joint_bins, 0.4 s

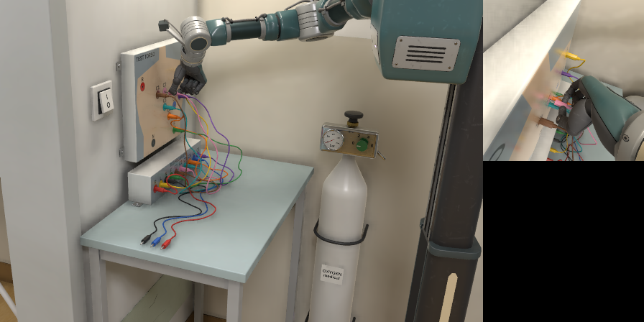R joints 51 58 -61 86 37 -86 140, 594 -420 258, 43 9 -90, -21 -96 -20, 1, tips 18 35 106, 19 56 108, 6 45 62, -10 43 56, -22 42 51. Torso joints 902. Base. Camera 222 1074 656, 11 -93 -36, -99 -13 4

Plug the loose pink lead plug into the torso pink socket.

129 126 128 124 127 129 127 1 128 132 126 129 124 124 128 128 128 128 128 128 128 128 128 128 128 128 128
